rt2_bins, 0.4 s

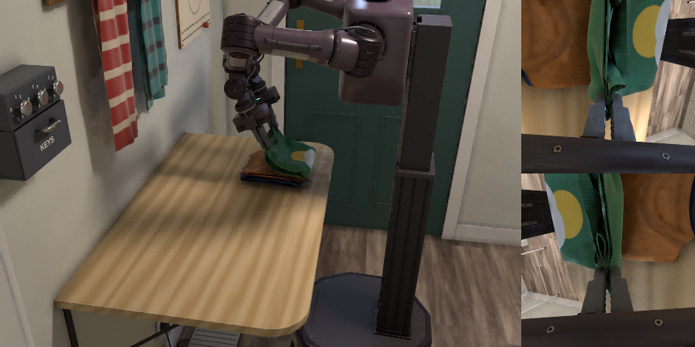R 363 -75 145, -44 5 -90, 90 0 -44, 5. L 356 69 141, -44 -5 -90, -90 0 44, 6. Base. Camera -3 1570 861, 21 -85 -47, -97 -24 0

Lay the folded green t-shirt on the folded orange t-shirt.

0 140 128 112 128 130 128 250 140 128 113 127 130 129 244 128 128 128
